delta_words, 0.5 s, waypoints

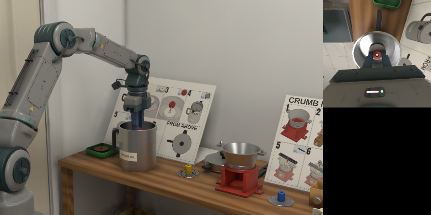R -79 481 1659, 0 100 0, 42 0 91, 25. Camera 618, 0 24 97, 100 -1 0

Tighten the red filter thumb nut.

R down 6 cw 62 close 24
